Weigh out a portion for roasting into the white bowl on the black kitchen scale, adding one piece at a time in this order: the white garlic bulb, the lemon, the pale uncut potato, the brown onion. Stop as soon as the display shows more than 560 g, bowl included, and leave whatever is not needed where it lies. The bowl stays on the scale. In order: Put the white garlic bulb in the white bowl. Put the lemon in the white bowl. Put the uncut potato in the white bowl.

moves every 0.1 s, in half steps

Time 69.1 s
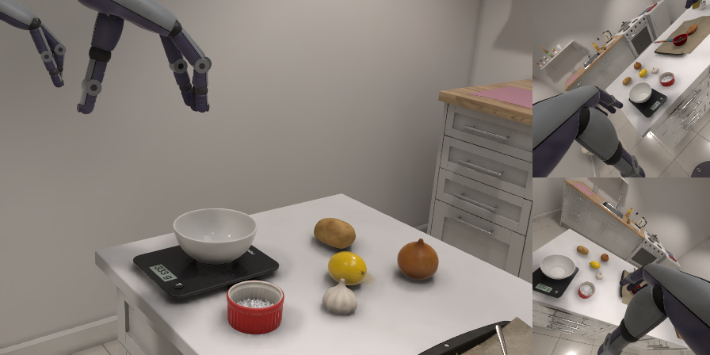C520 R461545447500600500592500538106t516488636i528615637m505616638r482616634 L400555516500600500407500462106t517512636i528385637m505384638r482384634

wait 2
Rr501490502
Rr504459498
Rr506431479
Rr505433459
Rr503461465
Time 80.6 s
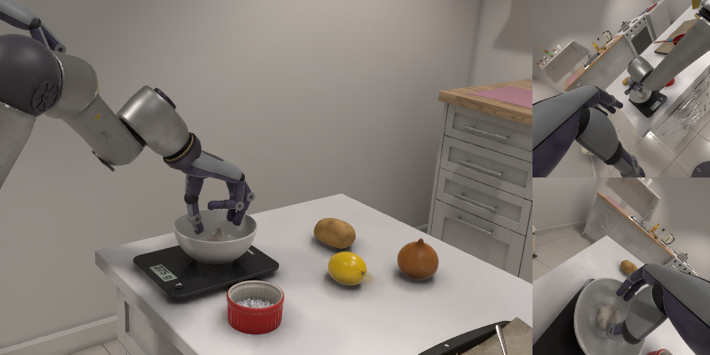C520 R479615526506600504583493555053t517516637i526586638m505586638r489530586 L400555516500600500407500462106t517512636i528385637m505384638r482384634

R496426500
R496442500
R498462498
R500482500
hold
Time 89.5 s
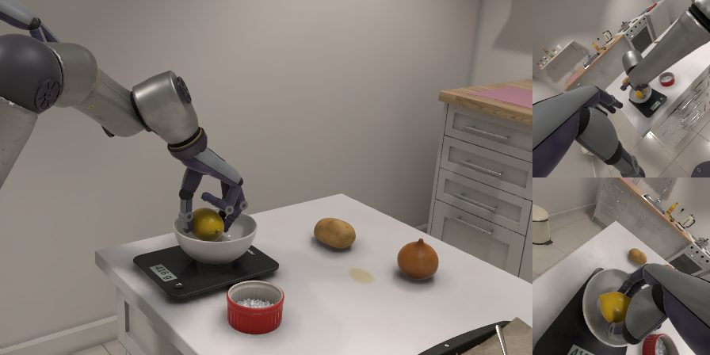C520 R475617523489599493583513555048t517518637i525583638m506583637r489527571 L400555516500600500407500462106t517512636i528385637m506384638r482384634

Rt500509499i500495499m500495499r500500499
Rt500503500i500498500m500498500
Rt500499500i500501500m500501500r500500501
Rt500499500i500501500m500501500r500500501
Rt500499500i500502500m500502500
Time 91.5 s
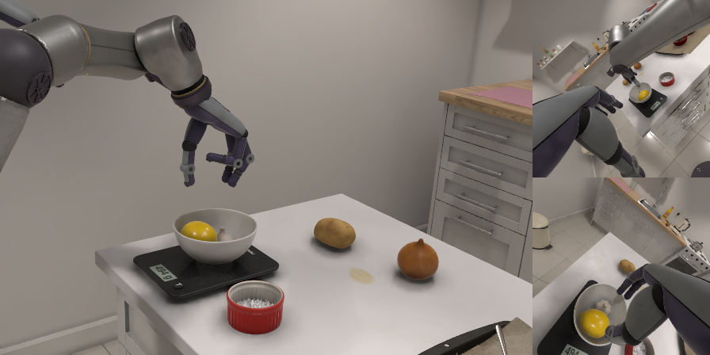C520 R476596524489599493583513555061t517513637i526590638m505590638r489530587 L400555516500600500407500462106t517512636i528385637m506384638r482384634

hold
Rr500500501
R502500500
hold
R502500500t500497500i500503500m500503500
R513502508500500498500t500492500i501508500m500508500
R530506518500500496500t500487500i501513500m500513500
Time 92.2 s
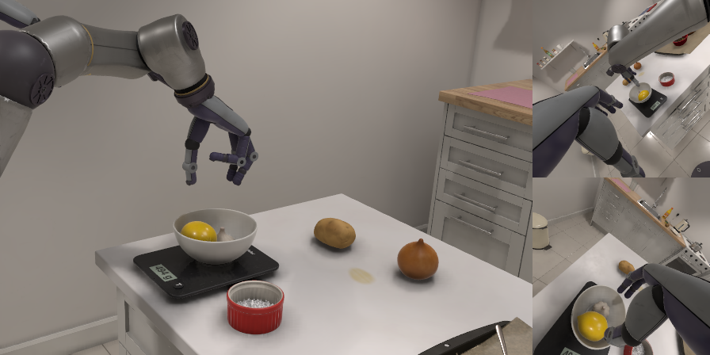C520 R478596525490599493583513555071t517508637i527595638m505595638r489531588 L400555516500600500407500462106t517512636i528385637m505384638r482384634

R551510530503498492500t500488500i501512500m500512500
R566514540506498487500m500507500
R575518547506498483500
R577518547506496479500
R581520547507496477500
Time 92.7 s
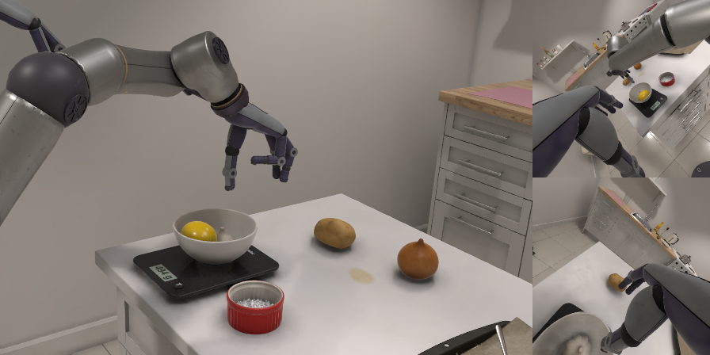C520 R498600537504600497582498557091t516498637i527605638m506605638r489531588 L400555516500600501407500462106t517512636i528385637m505384638r482384634

R581522549507496477500
R579526549509498477500
R579526547509498477500
R579530547506496479500
R577534545506496481500
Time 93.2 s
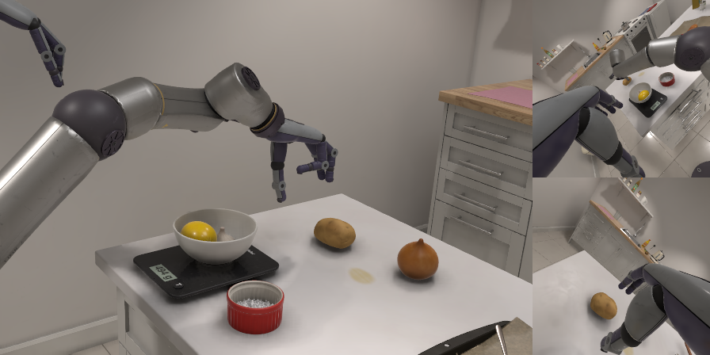C520 R520608551523597503578479559091t517498637i527605638m506605638r489531588 L400555516500600501407500462106t517512636i528385637m505384638r482384634

R568536538506498487500
R555534530503500492500
R538530520
R521524510
R509512505
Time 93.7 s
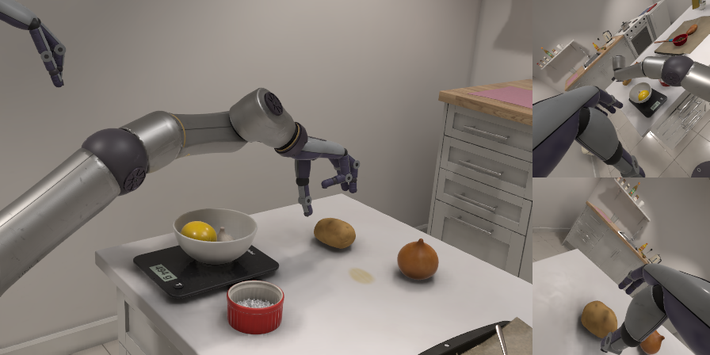C520 R531616556528596505577475559091t517498637i527605638m506605638r489531588 L400555516500600500407500462106t517512636i528385637m506384638r482384634

hold
hold
hold
R504514502
R506530503t500503500i500497500m500497500
R510546503t500505500i500495500m500495500
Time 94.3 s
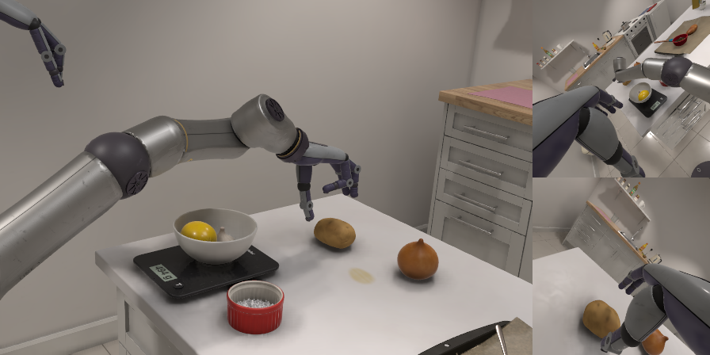C520 R532619557528596505577474559089t517498637i527604638m506604638r489531588 L400555516500600500407500462106t517512636i528385637m506384638r482384634

R512552503t500505500i500495500m500495500
R510554503t500501500i500499500m500499500
R508544503t500507501i500496501m500496500r500500498
R508532501t500502500i500498500m500499500r500500499
R506522501t500507500i500496500m500496500r500499497
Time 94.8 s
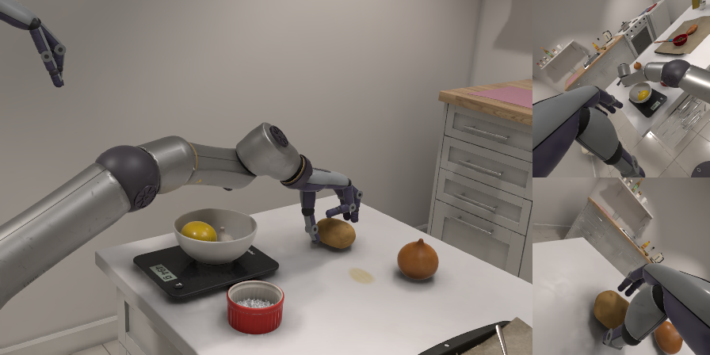C520 R534632558528596505577474559076t517506637i527598638m505598638r489531587 L400555516500600500407500462106t517512636i528385637m505384638r482384634

R502510500t500512500i500494500m500494500r500499495
Rt500498500i500501500m500501500r500500501
hold
Rt500499500i500499500m500497500r500501504
Rt500502500m500495500
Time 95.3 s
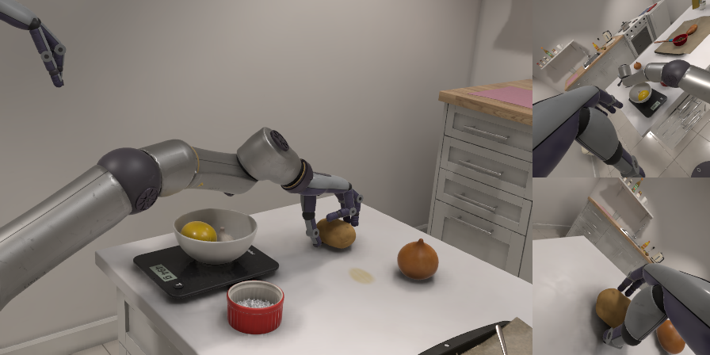C520 R535633558528596505577474559074t517507637i527597638m505597638r489530588 L400555516500600500407500462106t517512636i528385637m506384638r482384634

Rm500495500
Rt500502500i500497500m500495500
Ri500497500m500495500
Ri500496500m500495500
Rt500502500i500496500m500501500
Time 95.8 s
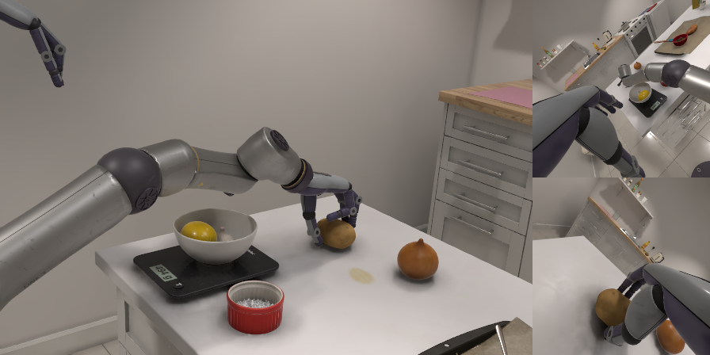C520 R535633558528596505577474559063t517511637i526591638m506589638r489531588 L400555516500600500407500462106t517512636i528385637m506384638r482384634

Ri500496500m500501500
Rt500503500i500495500
Rt500501499i500499499m500497499
Rt500508499i500496499m500494499r500499497
Rt501515498i500493499m500491498r500498495
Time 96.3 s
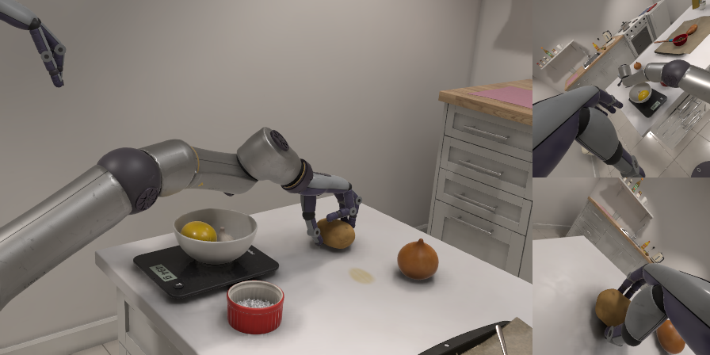C520 R535633558528596505577474559060t517512637i526588638m506588638r489530587 L400555516500600500407500462106t517512636i528385637m505384638r482384634

Rt501516499i499492500
Rt501518498i499490499m500490498r500499495
Rm500489498r500499495
Rr500499495
Rt500518498m500490498r500499495
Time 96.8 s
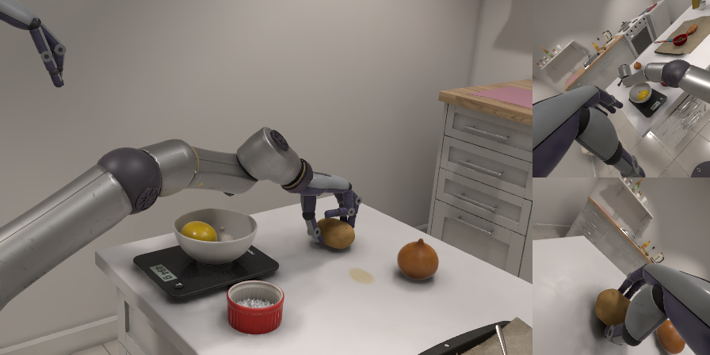C520 R535633558528596505577474559058t517513637i526587638m505587637r489528579 L400555516500600500407500462106t517512636i528385637m506384638r482384634

R500498500r500499495
R498484500r500499495
R492466497r500500495
R477442489502502500500
R462430482502504504500
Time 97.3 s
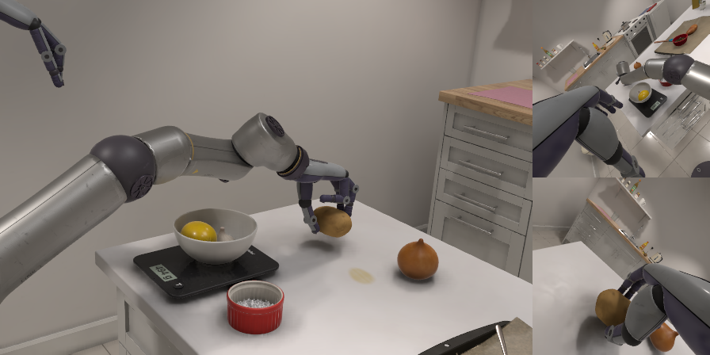C520 R531624556528596506578474558058t517512637i526587638m506587638r489528572 L400555516500600500407500462106t517512636i528385637m506384638r482384634

R447430472501510508500
R435440467501514510500
R428444462501516512500
R426452459500518514500
R424460457500518516500
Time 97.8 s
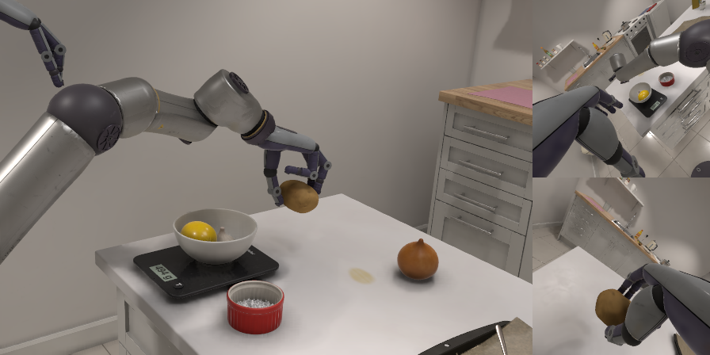C520 R513609546518598503587482546058t517512637i526587638m505587638r489528571 L400555516500600500407500462106t517512636i528385637m505384638r482384634

R421466455500518516500
R418472457500518514500
R418476457501516512500
R430484462501512510500
R441492467501508508500
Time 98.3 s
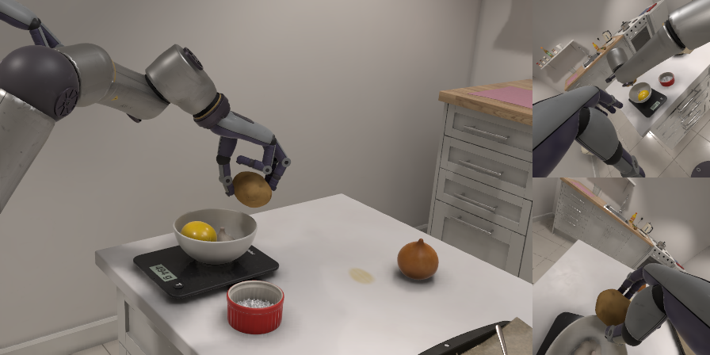C520 R492603534509600503594491533058t517513637i526587638m505587638r489528571 L400555516500600500407500462106t517512636i528385637m505384638r482384634

R458500477
R472504485
R487504492
hold
R500500500498500502500
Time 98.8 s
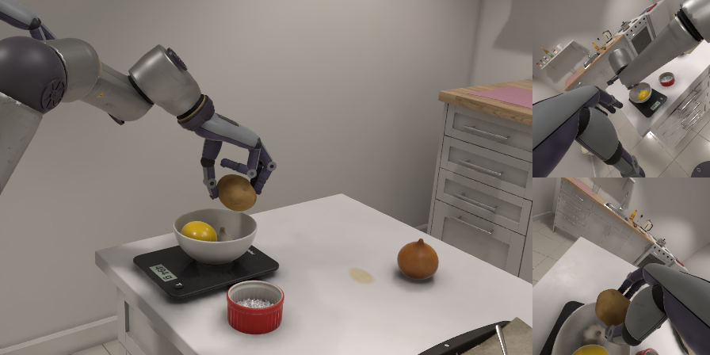C520 R487603531507600503594492532058t517513637i526587638m505587638r489528571 L400555516500600500407500462106t517512636i528385637m505384638r482384634

hold
hold
R500514498
R500528496
R500536496
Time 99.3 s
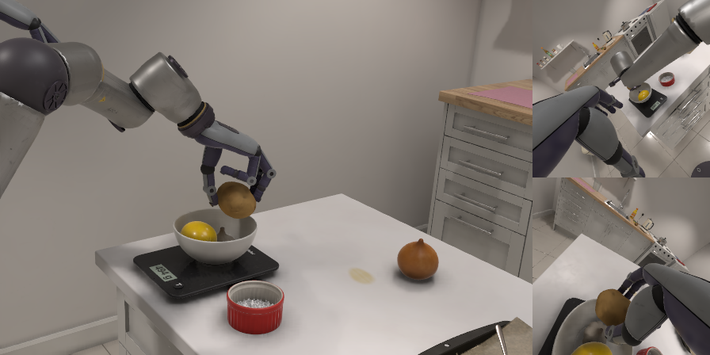C520 R487607531507600502594493532058t517513637i526587638m505587638r489528571 L400555516500600500407500462106t517512636i528385637m506384638r482384634

R500536498
R500534500
R500528500
R500518500502502500500
R500512500
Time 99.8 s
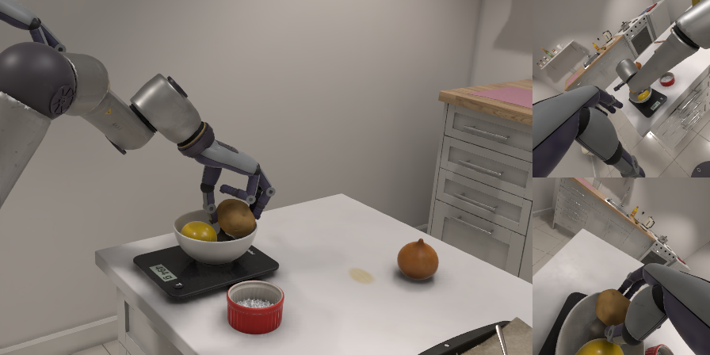C520 R487615531507600503595493531058t517513637i526587638m505587638r489528571 L400555516500600500407500462106t517512636i528385637m506384638r482384634

R500506500500500500500
hold
hold
R500504500t500509499i500496499m500495499
Rt501500500i500499500m500499500
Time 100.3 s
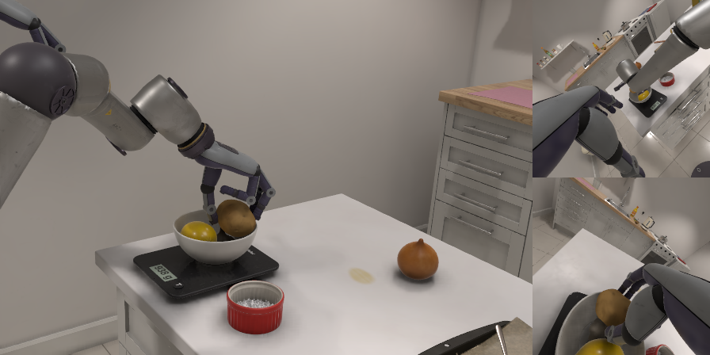C520 R487615531507600503595493532059t517512637i526587638m506587638r489528571 L400555516500600500407500462106t517512636i528385637m505384638r482384634

Rt500499500i500501500m500501500
Rt500499500i500502500m500502500
Rt500498500i500502500m500502500
Rt500497500i500503500m500503500
Rt500496500i500505500m500505500r500501507
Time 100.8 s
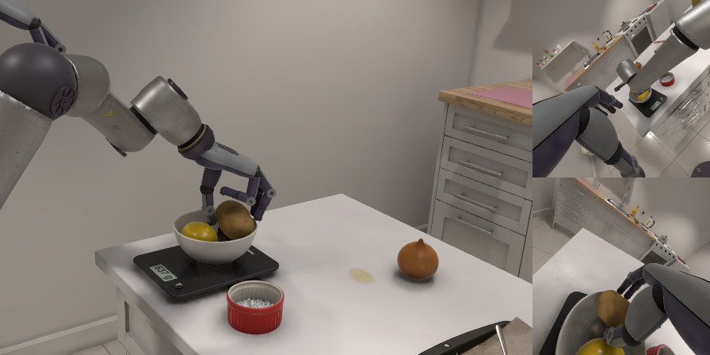C520 R487616531507600503595493532066t517509637i526591638m505591638r489528572 L400555516500600500407500462106t517512636i528385637m505384638r482384634

Rt500499500r500501510
Rr500502510
Rr500502509
R500494500r500502507
R500482500
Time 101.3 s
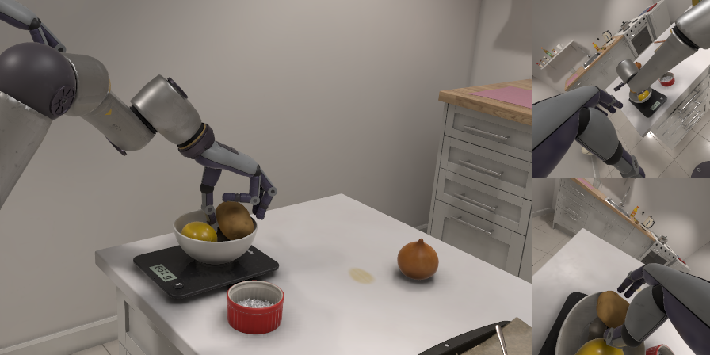C520 R487615531507600503595493532070t517508637i526594638m505594638r489530586 L400555516500600500407500462106t517512636i528385637m505384638r482384634

R498466500
R498452500r500500501
R498444500
R498440498
R498446498
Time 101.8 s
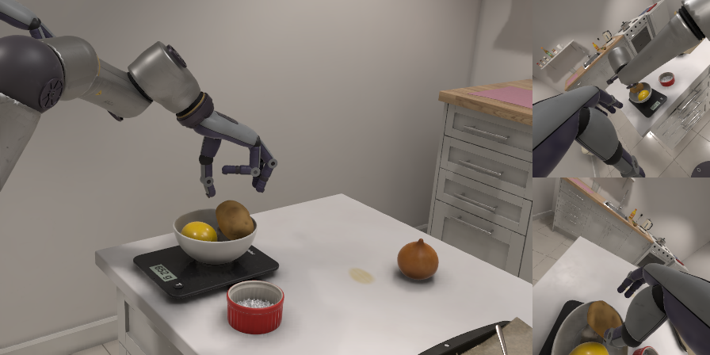C520 R486601530507600503595493532070t517508637i526594638m506594638r489531588 L400555516500600500407500462106t517512636i528385637m506384638r482384634

R498460498
R498478500
hold
R500498500
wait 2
R496484498t500495500i501505500m500505500
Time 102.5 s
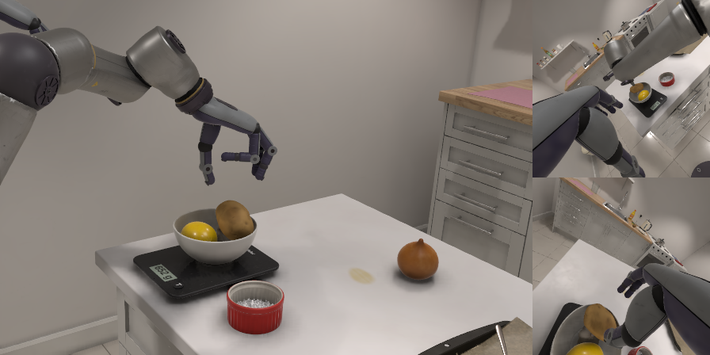C520 R486596530507600503595493532070t517508637i526594638m505594638r489531588 L400555516500600500407500462106t517512636i528385637m506384638r482384634

R491466491t500490500i501511500m500511500
R477454473t500486500i501515500m500515500
R462452460t500486500i501512501m500516500
R455456453t500489499
R459468457i500504500
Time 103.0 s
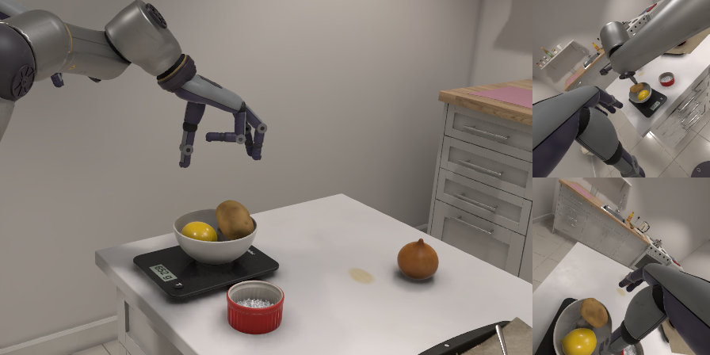C520 R479585522507600503595492532106t517490636i528611638m506614638r489531588 L400555516500600500407500462106t517512636i528385637m506384638r482384634

R466476464i500504499
R476484477
R489494489
hold
hold
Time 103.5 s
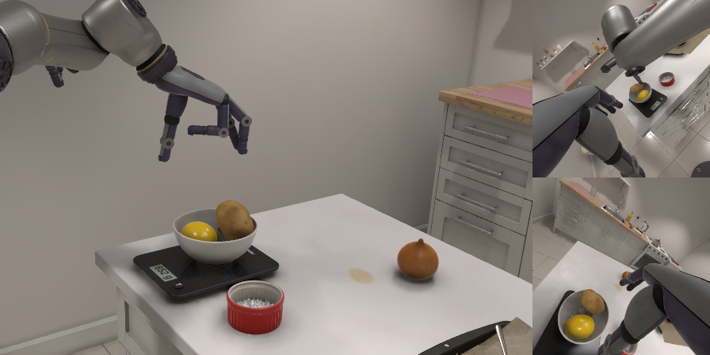C520 R473581516507600503595493532106t516488636i528615637m506615638r489531588 L400555516500600500407500462106t517512636i528385637m506384638r482384634

hold
hold
hold
hold
hold
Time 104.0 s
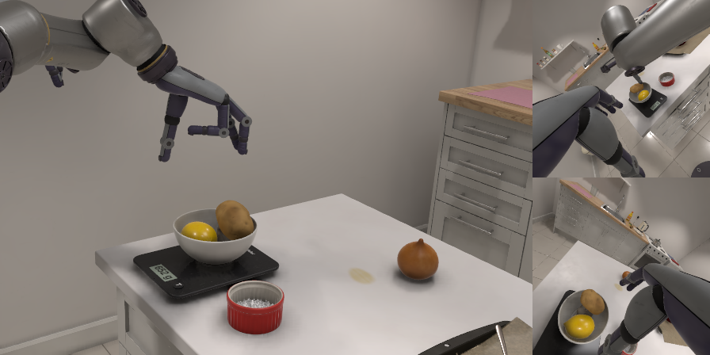C520 R473581516507600503595493532106t516488636i528615637m505615638r489531588 L400555516500600500407500462106t517512636i528385637m505384638r482384634

hold
hold
hold
hold
hold
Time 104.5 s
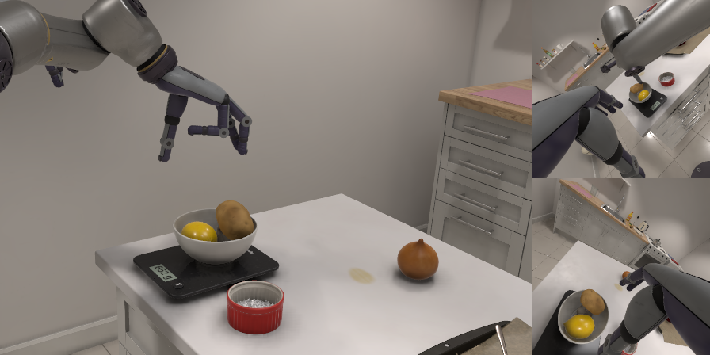C520 R473581516507600503595493532106t516488636i528615637m506615638r489531588 L400555516500600500407500462106t517512636i528385637m505384638r482384634

done
